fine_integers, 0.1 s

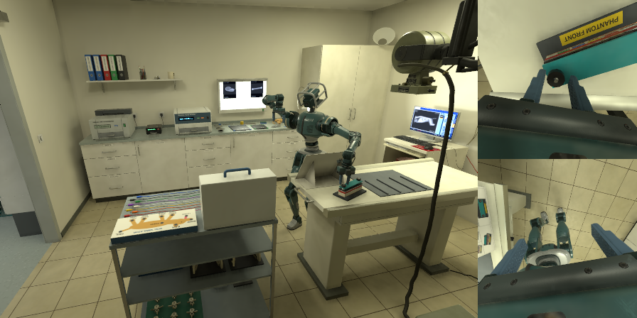R 320 -149 429, 0 0 -100, 0 -100 0, 110. L 453 617 113, 0 -1 -100, -79 61 -1, 40. Base. Camera 2025 1414 876, -58 -74 -34, -78 62 -1
31960,-14880,42928,31416,-2,-7,11000,45312,61689,11343,13908,-28130,132,3973,0,0,0

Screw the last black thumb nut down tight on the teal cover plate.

31926,-14891,42934,31417,-1,-1,11000,43389,59807,14843,13905,-28118,143,3973,-19,9,1
